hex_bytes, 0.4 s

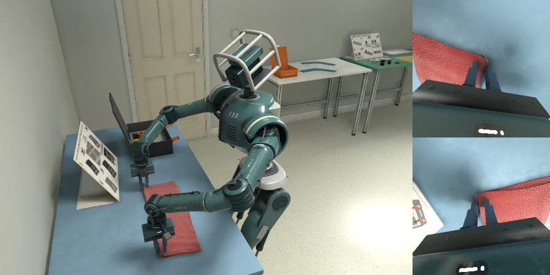R -331 916 1282, 0 100 -1, 95 1 30, 16. L -197 916 871, 0 100 0, -96 0 -30, 19. Base. Camera 945, -1 46 89, 100 3 0

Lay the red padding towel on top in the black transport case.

8007FF7D97FB7FF7F3B988008007D9800800800B9D800800800
